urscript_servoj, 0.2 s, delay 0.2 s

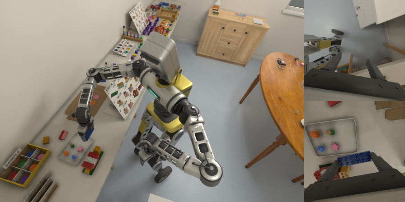R joints 73 37 -86 90 -103 84 105, 474 -167 888, 0 0 -100, -79 -62 0, 95. L joints 96 64 -110 141 81 -79 -9, 279 210 947, 0 0 -100, 100 7 0, 74. Torso joints 452. Base. Camera 588 495 1892, -47 -49 -74, -79 61 10
servoj([1.2757, 0.6440, -1.5048, 1.5729, -1.8041, 1.4623, 1.8388]) # right
rq_move(35) # right
servoj([1.6825, 1.1120, -1.9207, 2.4533, 1.4104, -1.3766, -0.1549]) # left
rq_move(82) # left
set_torso([0.452])
set_base([0.000, 0.000, 0.0000])

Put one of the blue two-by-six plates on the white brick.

servoj([1.3064, 0.2706, -1.5211, 1.2253, -1.8087, 1.4591, 1.8912]) # right
rq_move(59) # right
servoj([1.6816, 1.1131, -1.9214, 2.4532, 1.4095, -1.3752, -0.1560]) # left
set_base([0.000, 0.000, 0.0003])
